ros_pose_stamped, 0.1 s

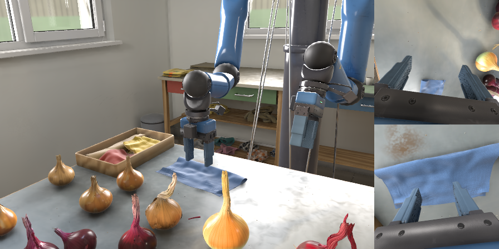R 546 -79 57, 0 0 -100, 5 100 0, 60. L 475 195 142, 38 0 -93, 93 0 38, 90. Base. Camera 1262 435 452, -75 -58 -31, -60 80 -3
right_pose: {position: {x: 0.5455, y: -0.0788, z: 0.0573}, orientation: {x: -0.027, y: -1.000, z: -0.002, w: 0.000}}
right_gripper: {position: 0.0604}
left_pose: {position: {x: 0.4753, y: 0.1951, z: 0.1419}, orientation: {x: 0.693, y: 0.695, z: 0.135, w: 0.137}}
left_gripper: {position: 0.0902}
base: {forward: 0.0000, left: 0.0000, turn_left: 0.000}

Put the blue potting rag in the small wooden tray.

right_pose: {position: {x: 0.5457, y: -0.0788, z: 0.0535}, orientation: {x: -0.026, y: -1.000, z: -0.002, w: 0.000}}
base: {forward: 0.0000, left: 0.0002, turn_left: 0.000}
